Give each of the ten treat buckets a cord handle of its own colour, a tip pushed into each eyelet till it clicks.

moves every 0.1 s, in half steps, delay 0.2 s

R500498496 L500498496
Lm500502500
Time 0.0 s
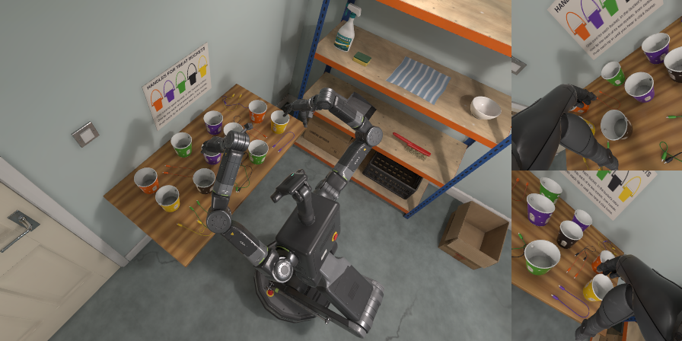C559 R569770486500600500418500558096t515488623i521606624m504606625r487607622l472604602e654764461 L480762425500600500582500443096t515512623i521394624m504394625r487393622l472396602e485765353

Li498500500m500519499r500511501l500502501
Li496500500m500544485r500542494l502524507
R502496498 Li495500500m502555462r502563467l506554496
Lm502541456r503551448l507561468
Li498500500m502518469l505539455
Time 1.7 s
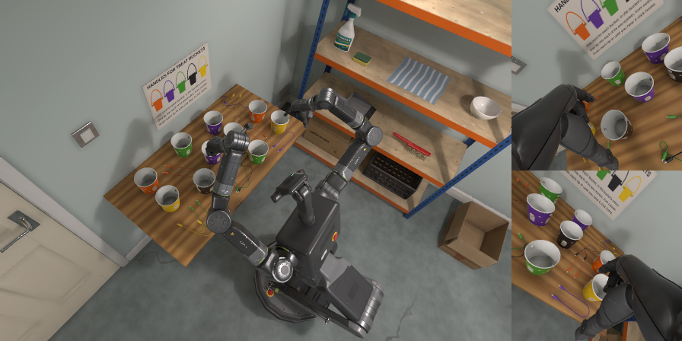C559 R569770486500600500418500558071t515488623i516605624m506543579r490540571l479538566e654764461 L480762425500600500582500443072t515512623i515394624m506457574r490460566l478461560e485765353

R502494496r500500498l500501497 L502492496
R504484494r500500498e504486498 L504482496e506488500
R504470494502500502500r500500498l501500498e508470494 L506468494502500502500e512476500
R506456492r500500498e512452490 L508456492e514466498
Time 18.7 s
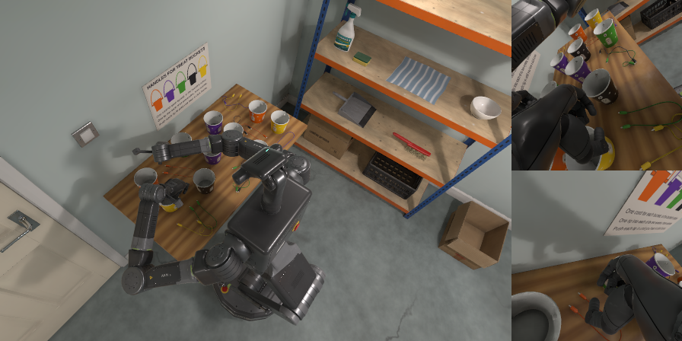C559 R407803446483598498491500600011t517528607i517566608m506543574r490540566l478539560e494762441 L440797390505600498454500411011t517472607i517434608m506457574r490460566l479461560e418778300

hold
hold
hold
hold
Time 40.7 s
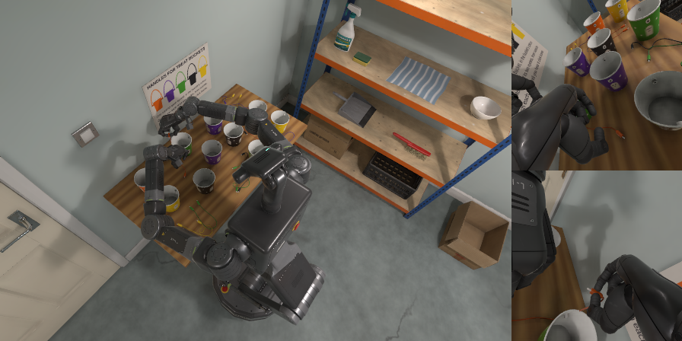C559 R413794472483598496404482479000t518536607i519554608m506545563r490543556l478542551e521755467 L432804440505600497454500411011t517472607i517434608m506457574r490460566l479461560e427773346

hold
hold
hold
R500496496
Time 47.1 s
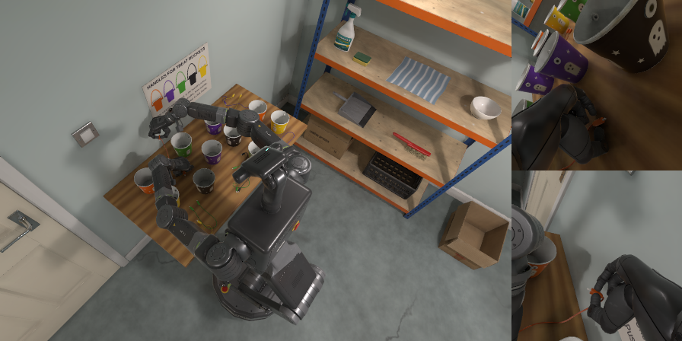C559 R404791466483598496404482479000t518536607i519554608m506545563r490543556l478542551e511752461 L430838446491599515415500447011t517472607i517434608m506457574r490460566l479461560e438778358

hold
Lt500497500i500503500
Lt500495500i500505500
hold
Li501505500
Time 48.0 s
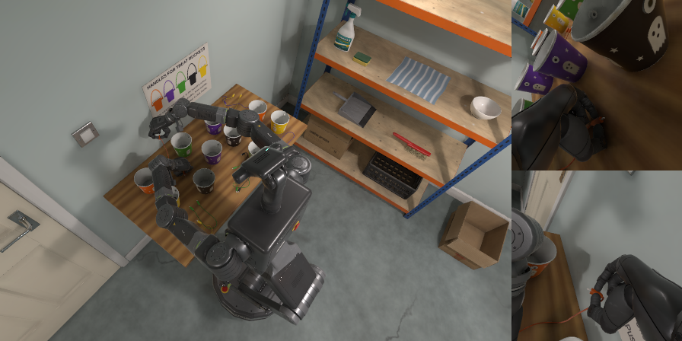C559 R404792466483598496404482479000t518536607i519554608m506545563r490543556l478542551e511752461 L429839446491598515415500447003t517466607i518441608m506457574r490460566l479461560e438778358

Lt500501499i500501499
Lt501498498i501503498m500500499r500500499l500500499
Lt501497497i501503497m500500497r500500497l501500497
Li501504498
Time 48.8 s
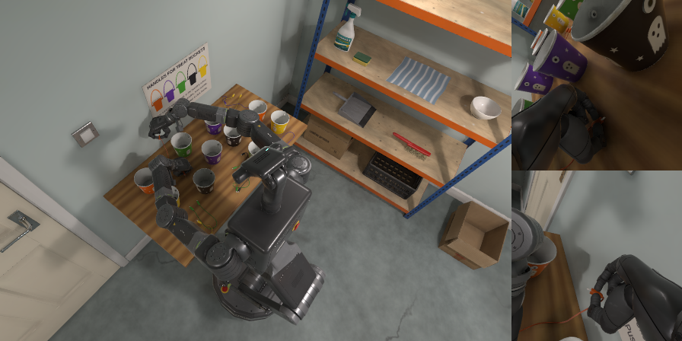C559 R403792466483598496404482479000t518536607i519554608m506545563r490543556l478542551e511752461 L429839446491598515415500447000t518465605i519445608m506457571r490460563l479461557e438778358

L502496496t501491496i502509495m500500497r500499498l500499498
L502492496t501486493i503513492r500499498
L502484496m500499497r500499498l500499498
R502494498 L500476498i501514491r500499498
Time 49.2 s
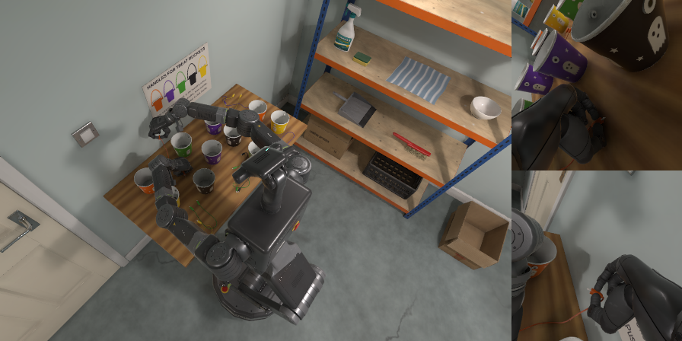C559 R404792466483598496404482479000t518536607i519554608m506545563r490543556l478542551e511752461 L430839446491598515415500447000t518465606i520445608m506457567r490460560l479460554e438778358

R502486498500502500500 L500458498m500499498l500499498
R502476498 L500438498r499499498
R502464496500504502500 L502414496m500499499l500499499
R502454496498506502500 L502396498
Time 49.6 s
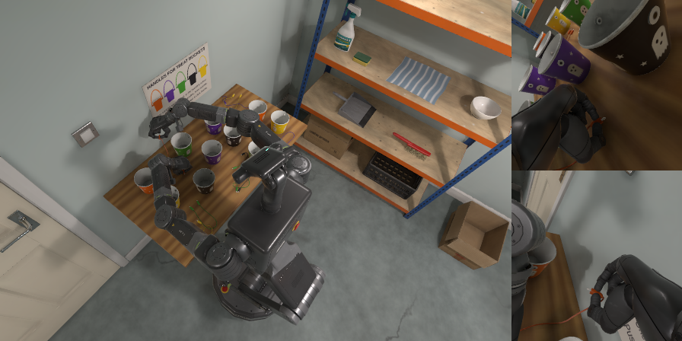C559 R404790467483598496404482480000t518536607i519554608m506545563r490543556l478542551e511751462 L430833446491598515415500447000t517464606i519446608m506455564r490458557l478459552e435776356

R502448496498506502500 L500384498
R502448498498506502500 L500382498
R504450498498508504500 L496388496500496498500e480446500
R508458498498508504500 L492398494498492498500
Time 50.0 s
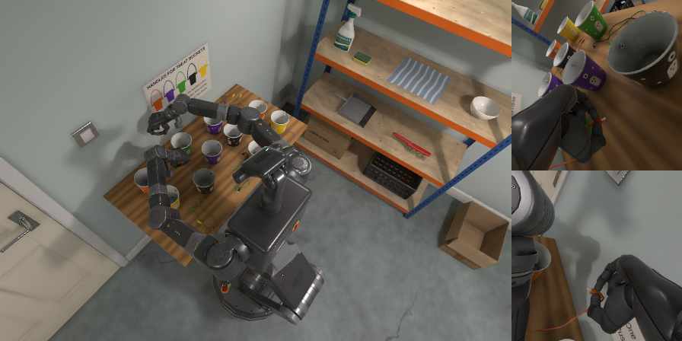C559 R404782466481598496403481483000t518536607i519554608m506545563r490543556l478542551e512747463 L430813446491598515415500447000t517464606i519446608m506455563r490458556l478458551e430768354

R514468498498508504500 L484418490498484496500
R520480498496508504500 L478436486498478494500
R524494500496510504500 L468458483500468492500
R528502500498510504500e534500521 L462470481500464490500
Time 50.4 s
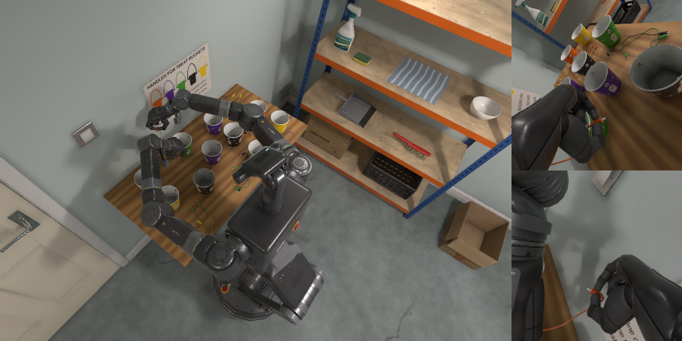C559 R405775467479598495403478488000t518536607i519554608m506545563r490543556l478542551e514745464 L428796445491599514418501443000t517464606i519446608m506455563r490458556l478458551e427761354

R530506499498510504500e538498521 L458478479498460490500
R532504499496508504500 L458480479498460490500
R532506499496508504500 L458478481498460492500
R532506499496510502500 L458478481500460490500
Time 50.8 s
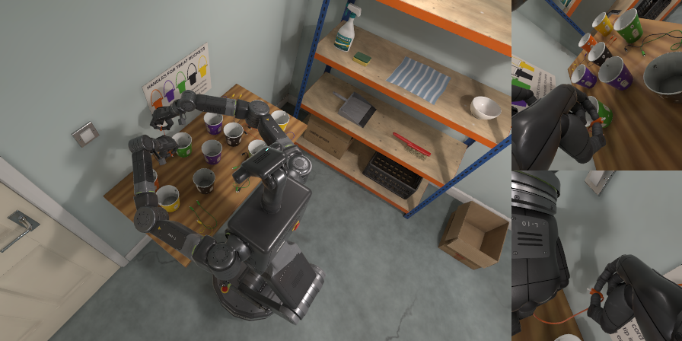C559 R410775467475597495403475496000t518536607i519554608m506545563r490543556l478542551e524745470 L420789441495599510437505423000t517464606i519446608m506455563r490458556l478458551e422760346

R532506497496510504500 L458478481500462490500
R532506497496510504500 L458478479498460490500
R532506499498508504500 L458478479498460492500
R530504499498508504500 L458478479498460492500e486484472
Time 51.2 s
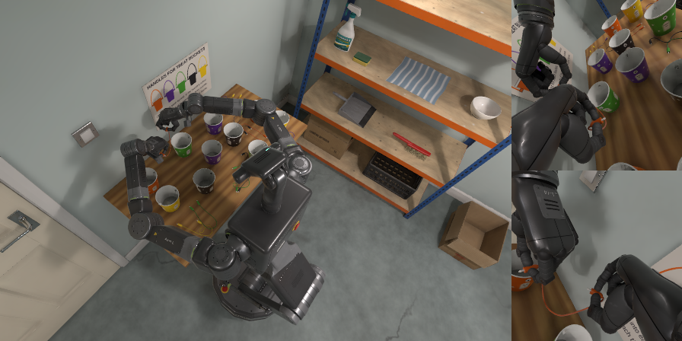C559 R416776467473596494404473502000t518536607i519554608m506545563r490543556l478542551e530745472 L412786438499600509457508410000t517464606i519446608m506455563r490458556l478458551e420760341

R530506499498510504500 L458478479498460492500
R528506496496510504500 L458478477498460490500
R522506486496510502500 L461482471500460490500
R514504474496510504500 L463486463500460490500
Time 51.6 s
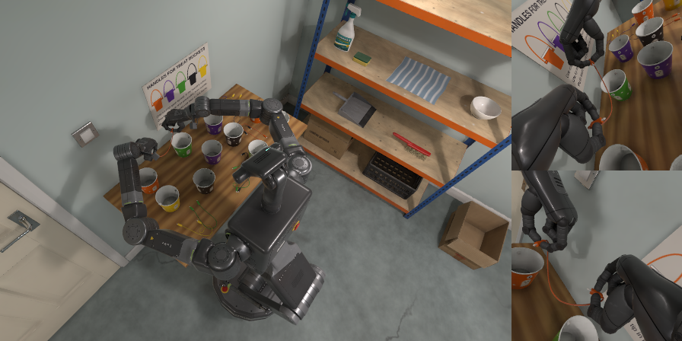C559 R421778468469595494405470509000t518536607i519554608m506545563r490543556l478542551e537747475 L404782434502600507484508402000t517464606i519446608m506455563r490458556l478458551e417757336

R499502456496510504500e498500500 L467492449498462492500
R487500440496512506500 L471496436498462492500t502488494i503514489r500499499
R477498424498512504500 L477498426498460490500
R473500416496512504500 L477500422498460490500
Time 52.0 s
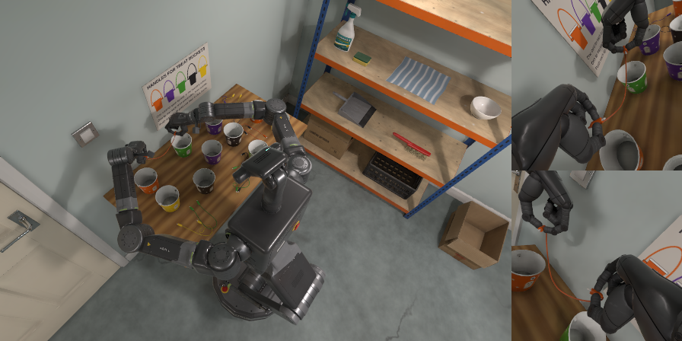C559 R424779463466594494407468517000t518536607i519554608m506545563r490543556l478542551e540748476 L396779428507599508512507401000t517464606i519446608m506455563r490458556l478458551e414757328

R471500414496514506500 L479502420498460490500
R471502416496514506500 L479502420498462490500e495498428
R473500424496512506500 L483502428498466490500
R479498434498510504500 L485500440498470492500
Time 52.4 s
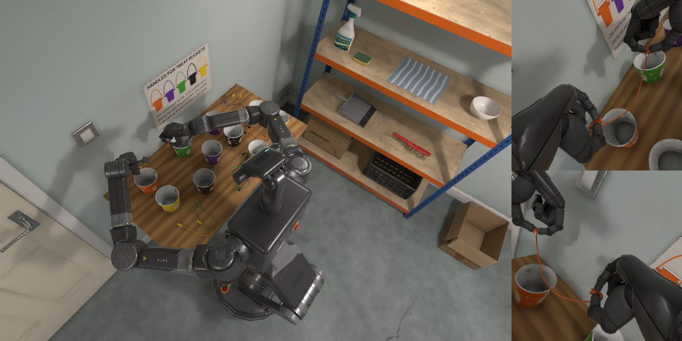C559 R419780448463593495410465525000t518536607i519554608m506545563r490543556l478542551e532750473 L391780413511599509539504408000t518464606i519446608m506455563r490457556l478458551e412758314

R485500452498506504500 L489500456498478494500
R491498468498504502500 L494498472498484498500
R498498486 L498498486
hold
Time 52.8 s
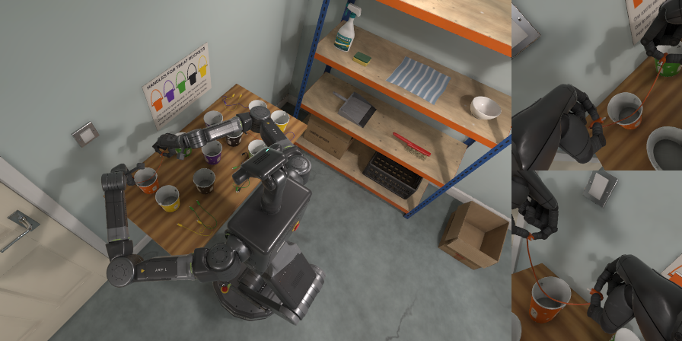C559 R413780435459591496413463532000t518536607i519554608m506545563r490543556l478542551e523754469 L388780401515598511557501418000t518464606i519446608m506455563r490457556l478458551e412758303

hold
hold
L504498500
hold
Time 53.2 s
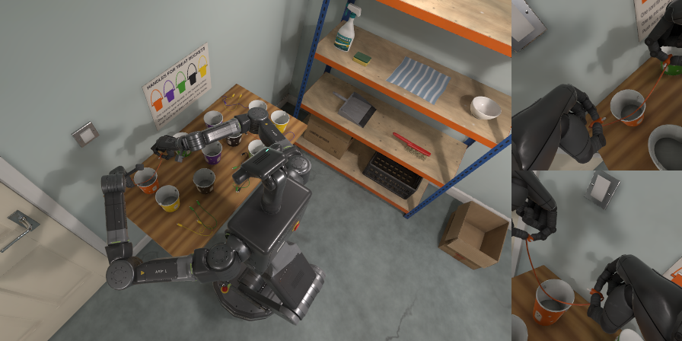C559 R413780433459591495413463533000t518536607i519554608m506545563r490543556l478542551e522754468 L387780399514598511560500420000t518464606i519446608m506455563r490457556l478458551e412758301

R504500502
R504500504e502494502
hold
hold
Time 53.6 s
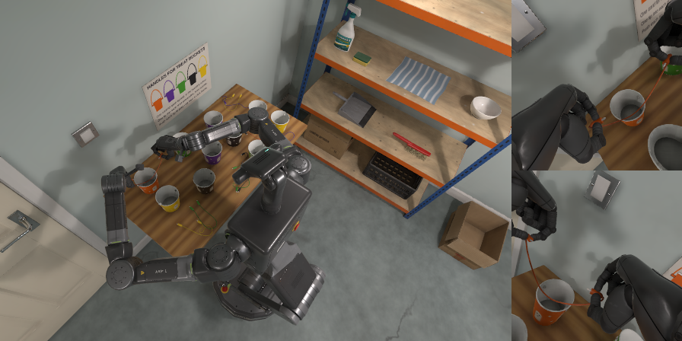C559 R413780433459591495413463533000t518536607i519554608m506545563r490543556l478542551e522754468 L388780399514598511560500420000t518464606i519446608m506455563r490457556l478458551e412758301

hold
hold
R502512498500506502500 L502512500500496500500
R504532496500510502500 L502532500498490502500
R506562494500518500500 L502562498494484506500
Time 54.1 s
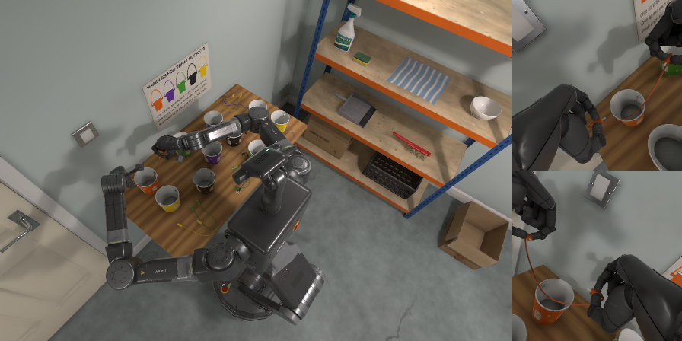C559 R413780433459591495413463533000t518536607i519554608m506545563r490543556l478542551e522753468 L388780399514598511560500420000t518464606i519446608m506455563r490457556l478458551e412758301

R504582494502524500500 L500582498492478510500
R498592498502528500500e478556472 L496594502490476510500
R488586504500526502500e475550470 L488588510492476508500
R474570516500522502500e471538468 L478572524494480506500
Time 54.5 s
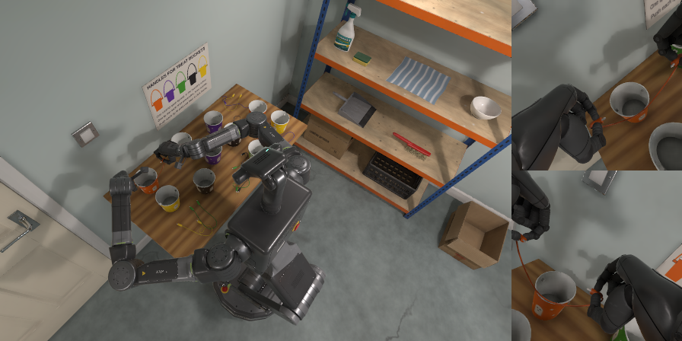C559 R413791433459591500418463543000t518536607i519554608m506545563r490543556l478542551e520761466 L387791398510599509568500426000t518464606i519446608m506455563r490457556l478458551e413762301

R462558525500516500500 L469558535496484502500t501488495i503515489
R459546531500512500500 L465544539500490502500
R460540529500508500500 L467540535500492502500
R470534521 L476536526
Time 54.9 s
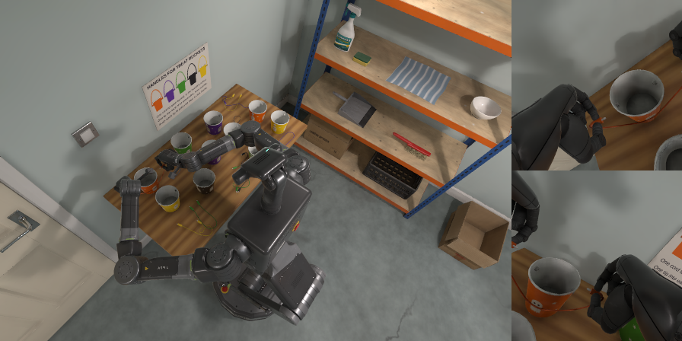C559 R408806436459591507425462555000t518536607i519554608m506545563r490543556l478542551e515769460 L382807402506600505578499437000t518464606i519446608m506455563r490457556l478458551e414768307

R480530512 L484532518
R492530508 L494530510
R500528502 L500526504e502506506
R502520500 L502520500
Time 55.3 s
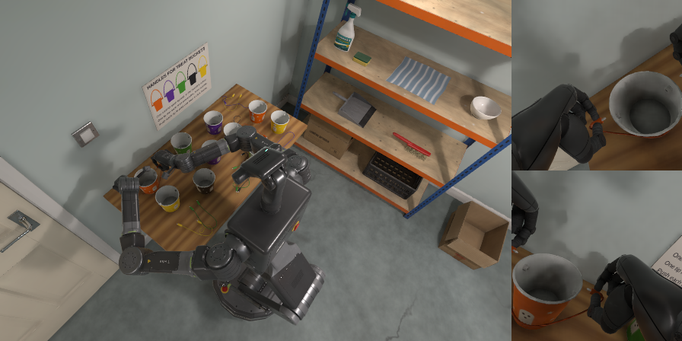C559 R401815440460591508427463557000t518536607i519554608m506545563r490543556l478542551e511774455 L376816408505600505580499440000t518464606i519446608m506455563r490457556l478458551e416772315

R502512500 L502512500
R502504500 L502504500
hold
hold
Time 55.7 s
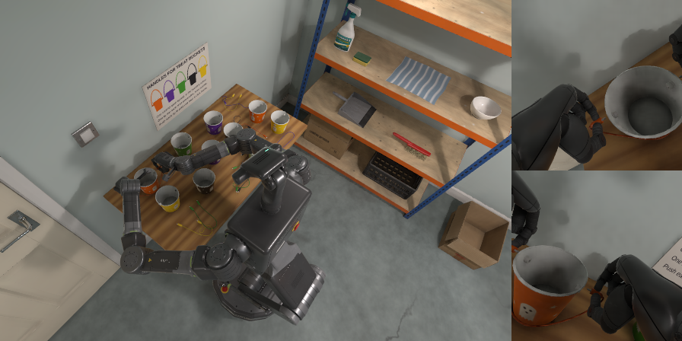C559 R401819441459591508427462557000t518536607i519554608m506545563r490543556l478542551e511775454 L376820408505600506580500440000t518464606i519446608m506455563r490457556l478458551e416772315

hold
hold
hold
L504496502
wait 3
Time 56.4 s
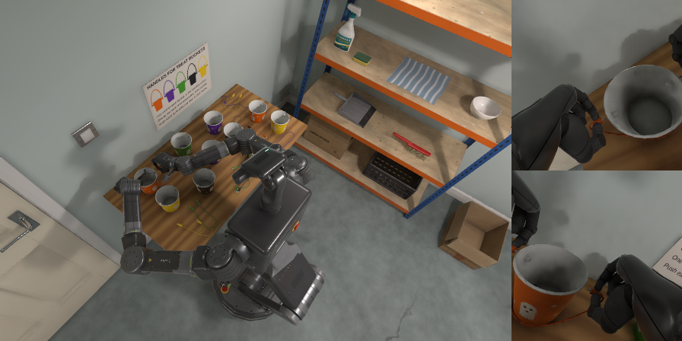C559 R401819441459591508427462557000t518536607i519554608m506545563r490543556l478542551e511776454 L376820409505600506580500440000t518464606i519446608m506455563r490457556l478458551e416772315

R502502498 L506496504
R502506496e496498496 L510496506
R500504496 L510496508
R500500496 L510498508
R500498496
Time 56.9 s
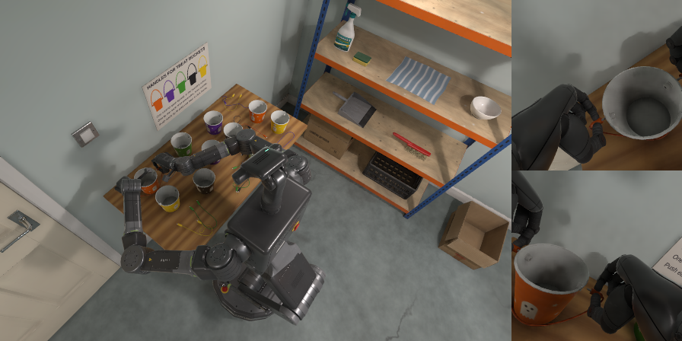C559 R401820440459591508427462557000t518536607i519554608m506545563r490543556l478542551e511776454 L377820409505600506580500440000t518464606i519446608m506455563r490457556l478458551e416772315

R500498496 L506498502
R498496496
R498498496
R498498494
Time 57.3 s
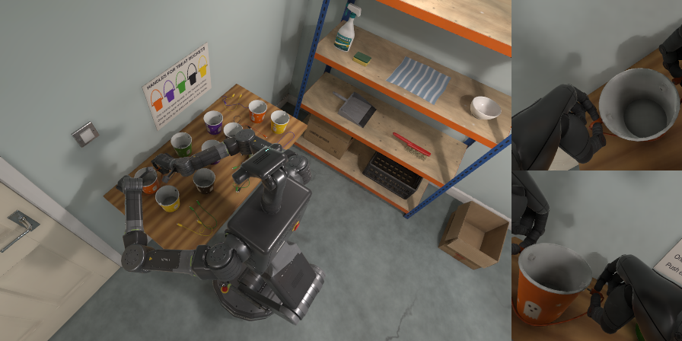C559 R401820440459591508427462557000t518536607i519554608m506545563r490543556l478542551e511775453 L378820411505600506580500440000t518464606i519446608m506455563r490457556l478458551e416772316

hold
R500498496
hold
L500496500
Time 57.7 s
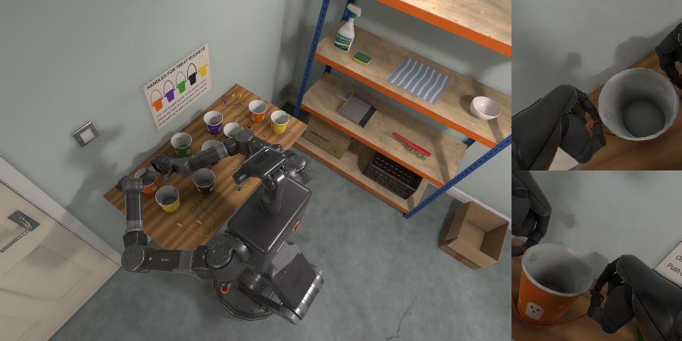C559 R400820439459591508427462557000t518536607i519554608m506545563r490543556l478542551e510776453 L378820410505600506580500440000t518464606i519446608m506455563r490457556l478458551e416772316

R504498500 L500498498
L500500496
L500502496
hold
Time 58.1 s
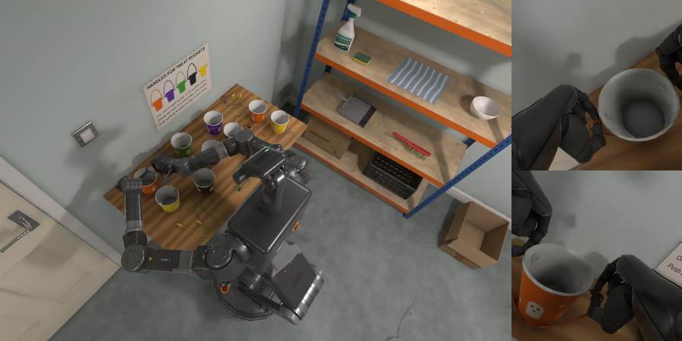C559 R400820438459591508427462557000t518536607i519554608m506545563r490543556l478542551e510776452 L378820410505600506580500440000t518464606i519446608m506455563r490457556l478458551e416772316

L502500500
R502496502
hold
Lt501489496i503515488
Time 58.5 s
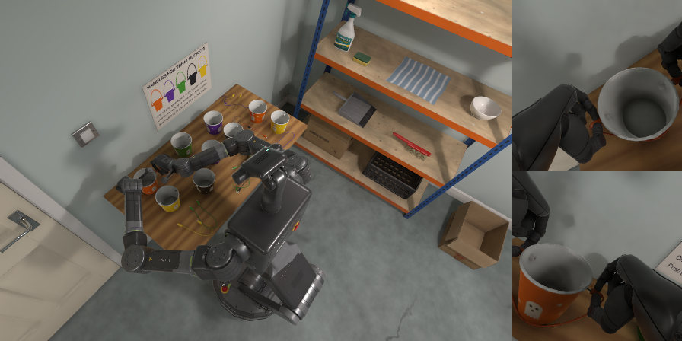C559 R400820439459591508427462557000t518536607i519554608m506545563r490543556l478542551e510776453 L378821410505600506580500440000t518464606i519446608m506455563r490457556l478458551e416773316

Rt500512495
hold
hold
R502498498
R500498498
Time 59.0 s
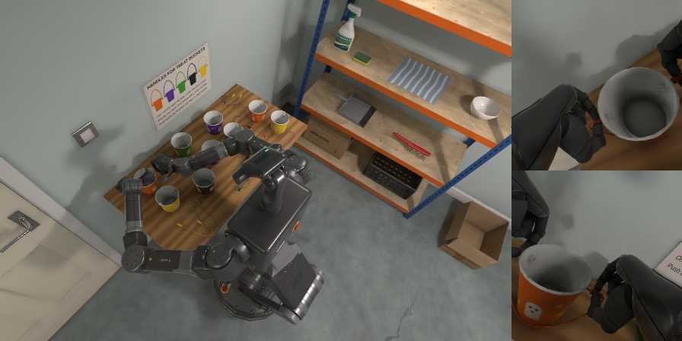C559 R400820439459591508427462557000t518536607i519554608m506545563r490543556l478542551e510776453 L378821410505600506580500440000t518464606i519446608m506455563r490457556l478458551e416773316

R498498496
R498498496
R500498496
R500498496
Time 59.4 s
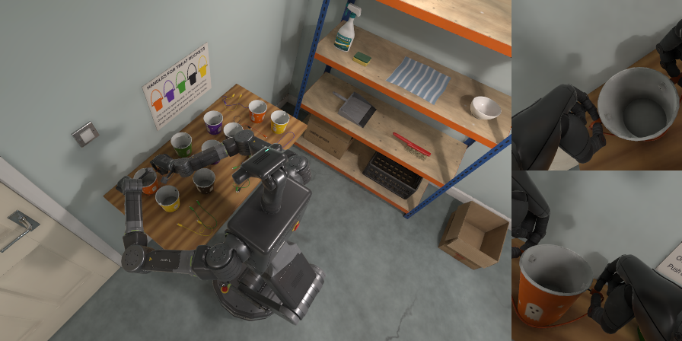C559 R399820439459591508427462557000t517536606i519554608m506545563r490543556l478542551e510776452 L378821410505600506580500440000t518464606i519446608m506455563r490457556l478458551e416773316

hold
hold
hold
R502496498t500515493i504482484 L504496502t502486493i504517485
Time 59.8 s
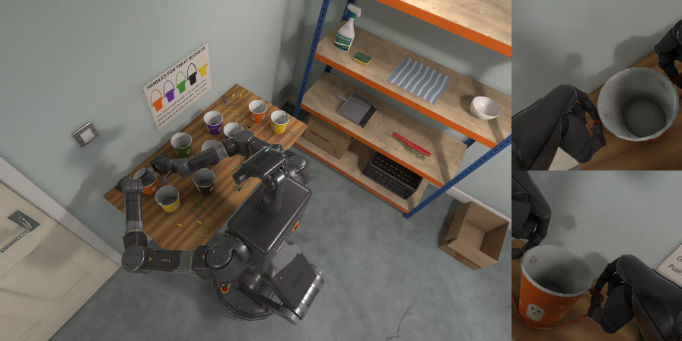C559 R399820438459591508427462557000t517536606i519554608m506545563r490543556l478542551e509776452 L378821410505600506580500440000t518464606i519446608m506455563r490457556l478458551e416773316

Rt501515493 Lt502485493i504518485
R498496496 L506496504
R496496492t501516493 L510496508
R494496490 L512496510
R494496488 L512496512
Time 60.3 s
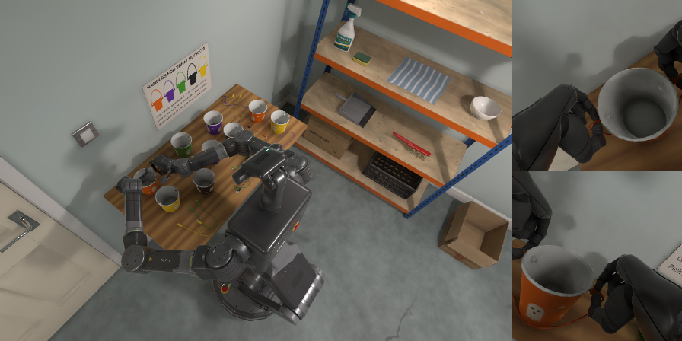C559 R399820438459591508427462557000t517536606i519554608m506545563r490543556l478542551e509776451 L378821410505600506580500440000t518464606i519446608m506455563r490457556l478458551e416773316

R494496486 L514496514
R494496484 L514496514
L512496512
hold
